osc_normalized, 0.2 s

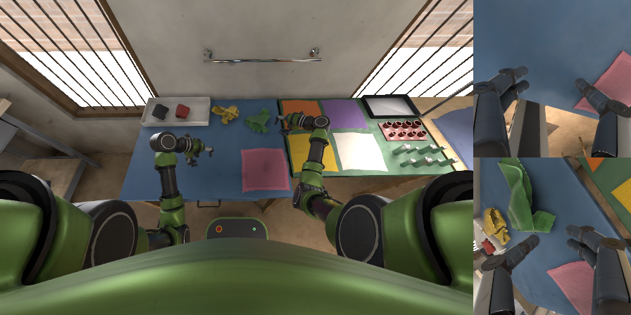R 660 -240 849, 34 43 -84, -52 -66 -55, 37, tips 0 -27 145, 12 27 146, -12 28 146. L 434 163 893, 6 -13 -99, 41 -90 14, 66, tips 0 42 146, 12 -41 147, -12 -41 147. Base. Head 0 63. Camera 96 0 1575, 45 0 -89, 0 -100 0

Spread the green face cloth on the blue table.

[0.072, 0.086, -0.067, 0.088, -0.067, 0.013, 0.54, 0.000, 0.012, 0.000, 0.000, -0.014, 0.000, 0.000, -0.011, -0.001, 0.000, 0.000, 0.000, 0.000, 0.000, 0.000, -0.06, 0.000, 0.000, 0.000, 0.000, 0.000, 0.000, 0.000, 0.000, 0.000, 0.000, 0.000, 0.000, 0.000, 0.000]
